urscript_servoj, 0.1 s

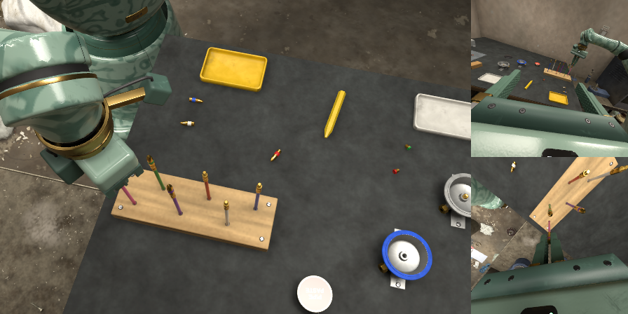R joints 154 34 -122 80 159 -110 155, 619 -245 137, 1 0 -100, 99 11 1, 7. L joints -48 72 101 141 141 -35 172, 455 259 241, 67 -74 -10, -74 -67 6, 110. Torso joints 104. Camera 861 -238 627, -32 24 -92, 60 80 0
servoj([2.6793, 0.5927, -2.1293, 1.3898, 2.7723, -1.9206, 2.7132]) # right
rq_move(239) # right
servoj([-0.8440, 1.2622, 1.7667, 2.4621, 2.4641, -0.6164, 3.0106]) # left
rq_move(0) # left
set_torso([0.104])

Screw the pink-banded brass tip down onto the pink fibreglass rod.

servoj([2.6451, 0.6127, -2.0655, 1.3926, 2.7557, -1.9656, 2.5378]) # right
rq_move(223) # right
servoj([-0.8449, 1.2634, 1.7683, 2.4630, 2.4614, -0.6155, 3.0136]) # left
